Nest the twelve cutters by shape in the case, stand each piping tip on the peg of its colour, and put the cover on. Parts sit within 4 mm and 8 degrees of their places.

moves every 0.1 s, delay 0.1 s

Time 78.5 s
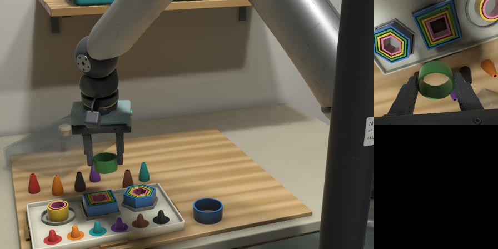C520 R462616492499598521400500493048e522505436

R466506464
R469508469
R475510474
R482510481
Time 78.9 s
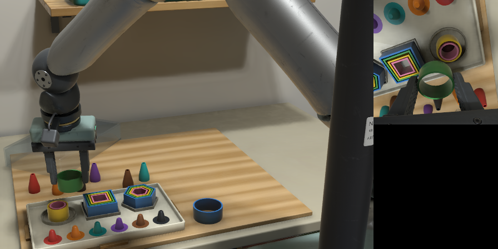C520 R448619477499598521400500493048e514510429

R489508489
R495505495
hold
hold
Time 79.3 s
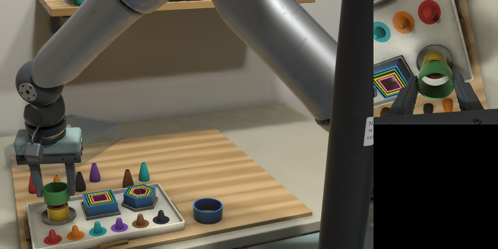C520 R443622472498598521400500493048e511513426

hold
R501503500
R501508499
R500518499
R500524500
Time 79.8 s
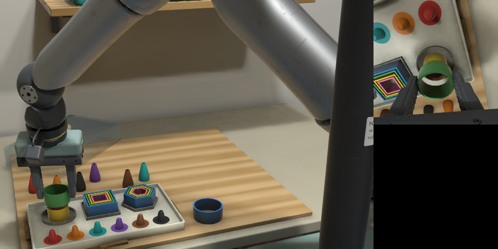C520 R444623472498598520400500493048e510513426

R500518500
R501508500500500500510
R500502500500500500506
hold
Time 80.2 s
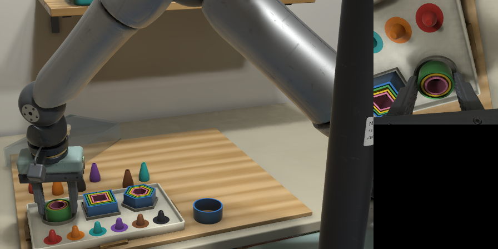C520 R444631472499598521400500493058e507517427

hold
R500499500
R500496500
R500491500
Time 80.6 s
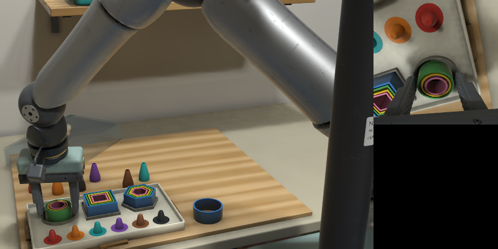C520 R444630472499598520400500493054e507517427

R502481500
R507473500499501500505
R524475501497503500500
R542483502496505500504
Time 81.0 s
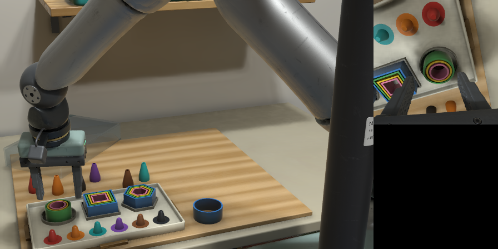C520 R446621472498598519400500494059e511512426

R551492502496505500500
R552499502496505500505
R553503502496506499500
R554505502495506499500
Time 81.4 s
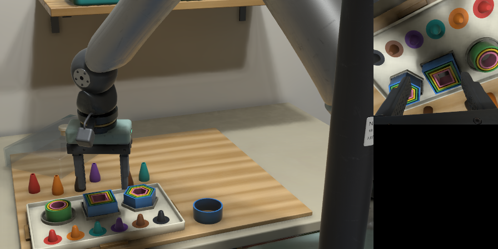C520 R469619473499599513400499502068e525502428

R553507502495505500500
R552508503496505500500
R552509502496505500500
R551509502496505500500
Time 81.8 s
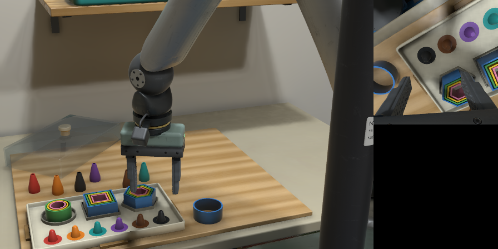C520 R492622474500600507401499510068e537496432

R546508502496505500500
R538507501496504500500
R528506501497503500500
R518504501499502500500
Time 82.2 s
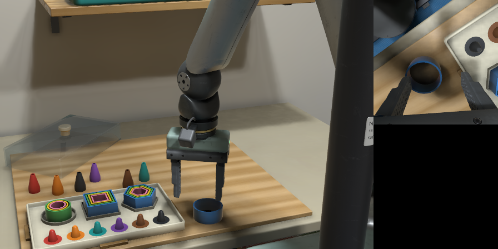C520 R511625475499600501401499517068e546493435

R509501501
R503500500
hold
hold
hold
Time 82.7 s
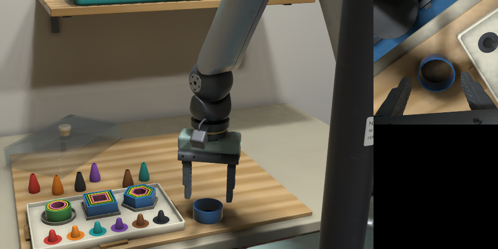C520 R515626475499600500402499518068e548492436

hold
R499506500
R499513500
R500515500
R500513500
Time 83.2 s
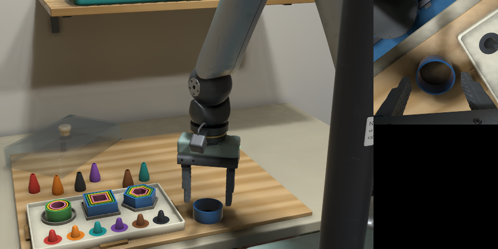C520 R515629475499600500402499518068e545493437

R500509500
R500505500
R500502500
hold
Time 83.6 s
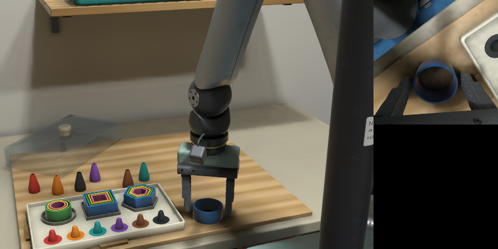C520 R515633475499600500402499518068e542495440

hold
R500500500500500500484
hold
hold
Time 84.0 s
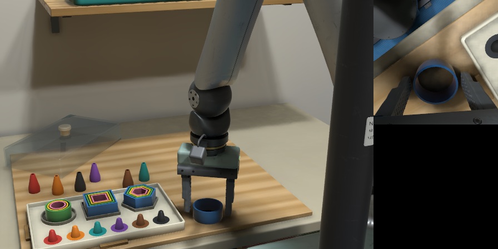C520 R515633475499600500402499518067e541495440

hold
R500499500
R500493499
R498485499
R487481499
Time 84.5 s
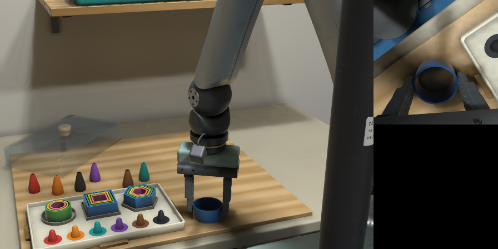C520 R515632475499600500402499518057e542494439

R475481500
R463484499e490502490
R456488498
R452491498
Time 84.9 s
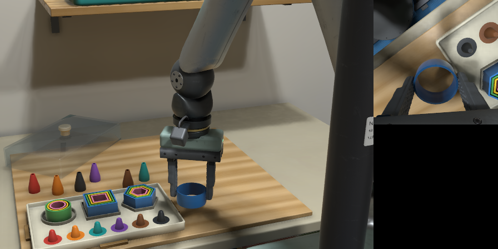C520 R504624474500600500402500518057e543493435

R452493499
R452494498
R452496498
R451497498
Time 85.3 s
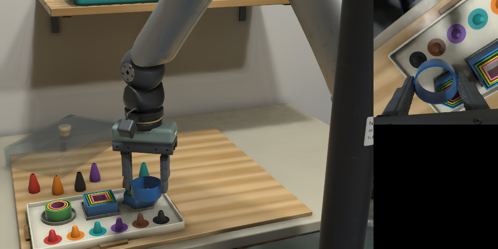C520 R483620474500600500402500518057e533498433

R451498498
R452499498
R453501498
R458503499
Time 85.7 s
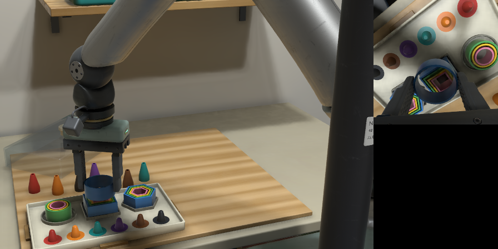C520 R461619473500600500402500518057e521505433

R465505499
R475506499
R484505500
R492503500
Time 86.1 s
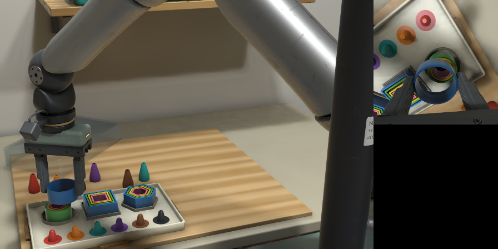C520 R446621472500600500402500518057e511513434

R498501500
hold
hold
R501503500
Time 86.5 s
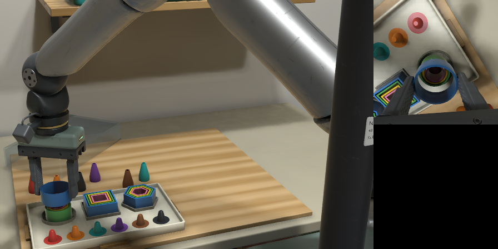C520 R443622472499600500402499518057e510514434

R501508499
R500517499
R500523500
R500518500
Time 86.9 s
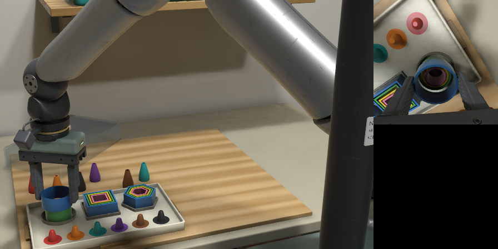C520 R444626472499600500402499518057e508516434

R500508500500500500510
R501502500500500500506
hold
R500500500
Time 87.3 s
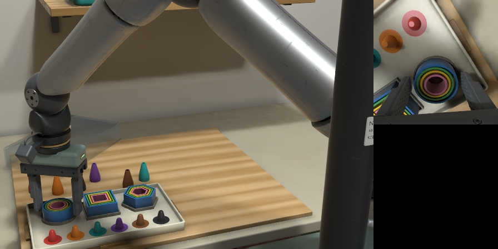C520 R444631472500600500402500518064e507518435

hold
R500497500
R500492500
R500484500
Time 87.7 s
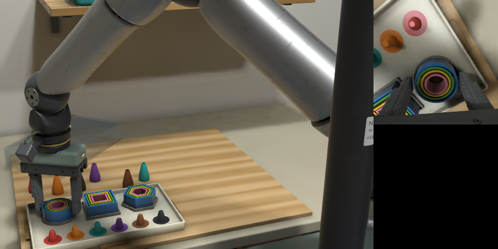C520 R444630472500600500402500518063e507518435

R499477502500500500490
R492476513
R483480525500500500483
R478487533e487518515
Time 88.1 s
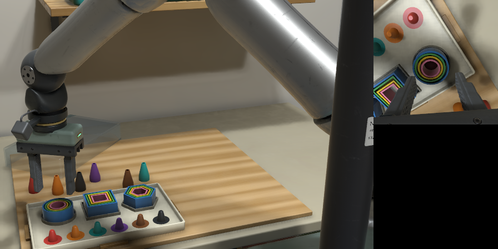C520 R441620476499600500402499518045e509515435

R477493535500500500490e484524518
R476499536e483528522
R477503536
R480506531
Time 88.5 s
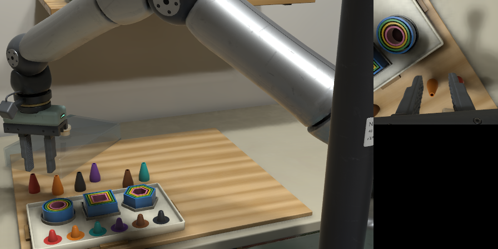C520 R431618492500600500402500518035e503525444

R483508526
R488509518500500500500
R493508511
R497504505
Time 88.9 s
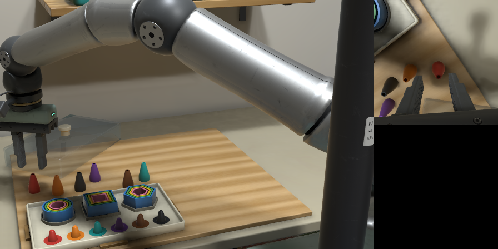C520 R424621502500600500402500518035e497538453

hold
hold
hold
R500511499
R499523499
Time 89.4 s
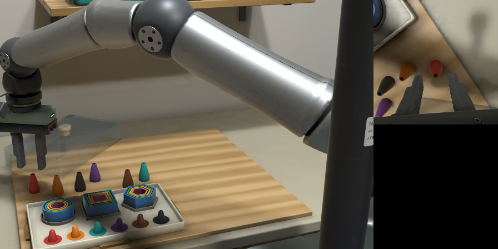C520 R424622503500600500402500518035e497540454

R499528499
R500526500
R500518500
R500508500
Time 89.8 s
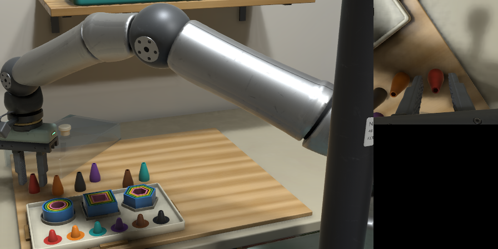C520 R424633502500600500402500518035e495545454

hold
hold
hold
R500500500500500500484
hold
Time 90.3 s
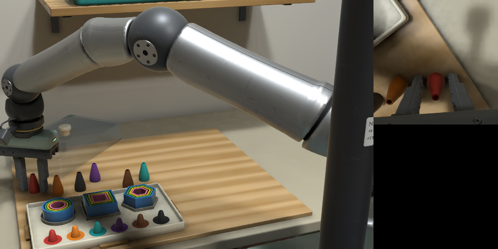C520 R424635502500600500402500518035e494545455

hold
hold
R500496499
R501489497
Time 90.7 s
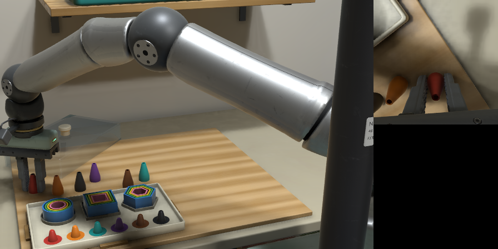C520 R424635502500600500402500518023e494545455

R505483488
R510480476
R515481466
R518483459
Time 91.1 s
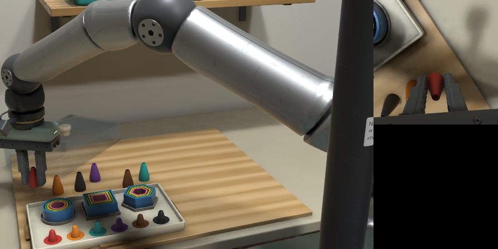C520 R427627495499600500402499518023e497537450

R520485454
R521488452
R521492452
R520496452
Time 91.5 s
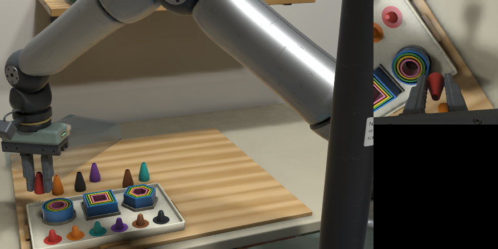C520 R436622474499600500402499518023e505521437

R519501456e514482474
R516507462
R512511472
R507512482
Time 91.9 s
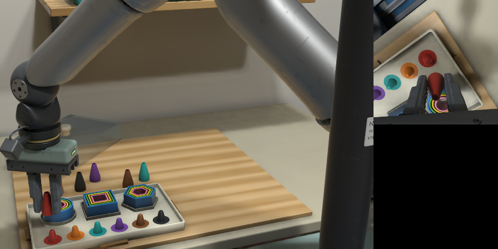C520 R444623456500600500402500518023e511512426

R504509491
hold
R500501500
hold
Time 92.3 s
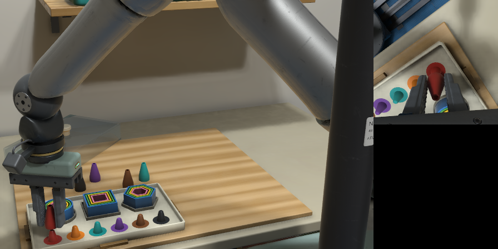C520 R445626452500600500402500518023e511512424

hold
R500505500499500500500
R500512499
R499515499
R499513499
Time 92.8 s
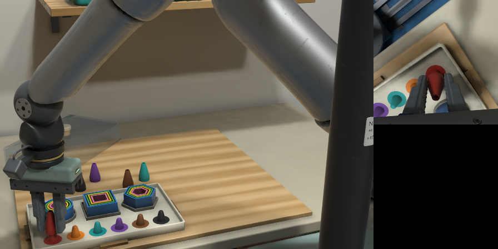C520 R445630452500600499402500518023e510513424

R500509500
R500505500500500501510
R500502500500500501507
hold
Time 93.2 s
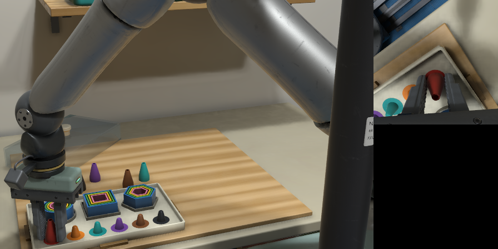C520 R445633452499600499402499518033e508515425

hold
hold
R500497500
R500492500
R500483500
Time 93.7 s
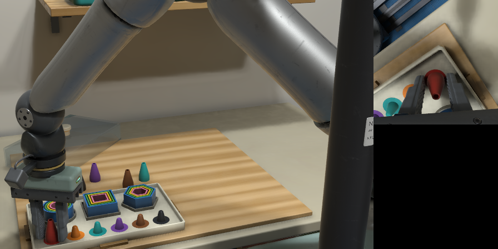C520 R445632452499600499402499518030e508515425

R500476502
R498475513500502499500
R495479527500505499503
R493489538500506500500
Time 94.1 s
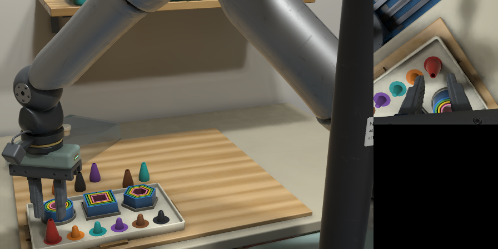C520 R444622456500600499402500520030e512512425

R492497544500507500504
R492500546500507500500
R492501546500507500500
R492502546500507500500
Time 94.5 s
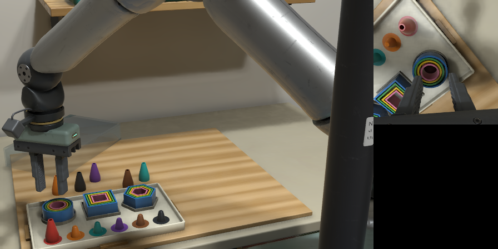C520 R441620475500600499405500531036e509516434

R492503545501507500500
R493503540501506500500
R494503534500505500500
R495503525500504501500
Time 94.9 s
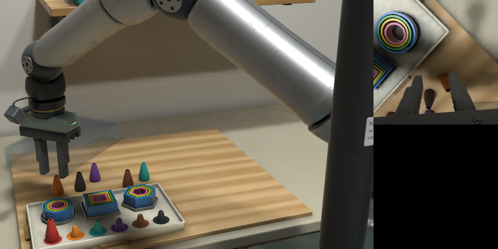C520 R438622494500600500408500540036e504524444

R497502516501503501500
R499500507
hold
R500500500
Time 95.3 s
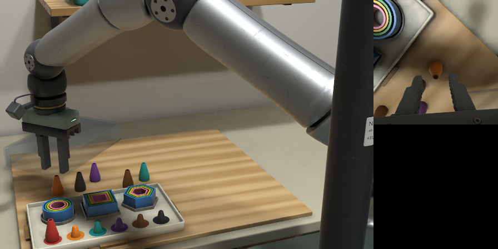C520 R437622500500600500410500543036e502528448

hold
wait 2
R500511500
R500522500
R500528501
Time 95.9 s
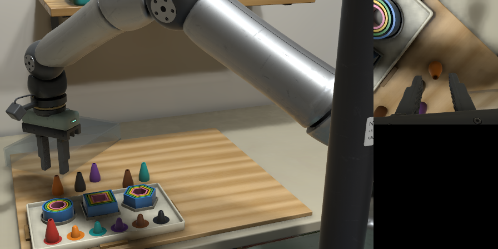C520 R437624500499600500410499543036e502529449

R500526500
R500517500
R500508500
hold
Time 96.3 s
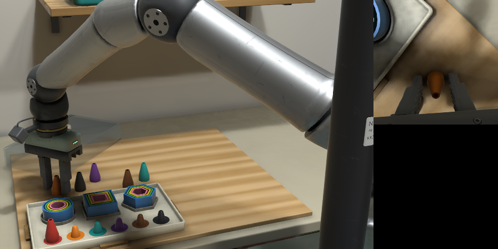C520 R437635500500600500410500543036e499533450

hold
R500500500500500500483
R500500500
hold
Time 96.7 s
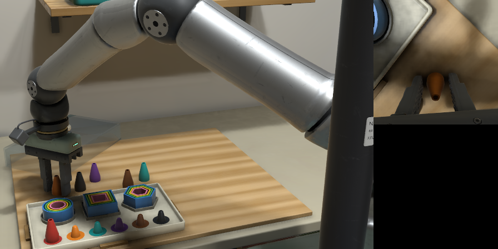C520 R437635500500600500410499543034e499534450

hold
R500499500
R500493499
R502486496
R506480486e506483486
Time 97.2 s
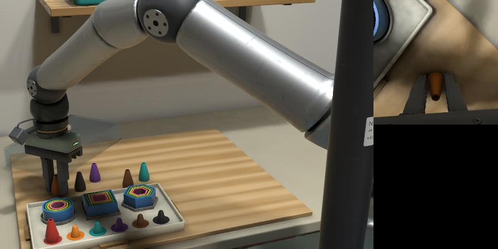C520 R437634500500600500410500543023e499533450

R510479476
R513481466
R516486462
R517491458
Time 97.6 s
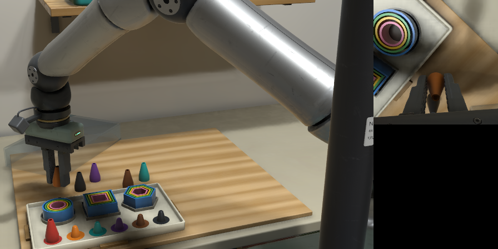C520 R441625490499600500410499543023e504523442

R517494456
R517498456
R517501457
R515505462
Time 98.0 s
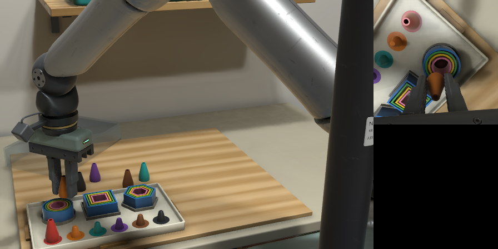C520 R448623471499600501410499543023e511513431

R513507468
R509507478
R506507487
R502505494
